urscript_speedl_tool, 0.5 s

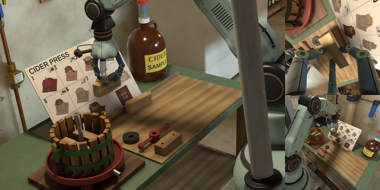R -171 658 1400, -2 100 1, 14 0 99, 36, tips 0 -25 145, 26 14 146, -21 12 145. Base. Camera 865, -4 46 89, 100 8 0

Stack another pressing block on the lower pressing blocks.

speedl(in_tool([0.086, -0.193, -0.090, 0.00, 0.01, -0.02]), a=5)
rq_move(219)
set_thumb([0.000, 0.000, 0.000])
set_index([-0.001, 0.003, 0.002])
set_middle([-0.001, -0.009, -0.002])
set_base([0.000, 0.000, 0.000])
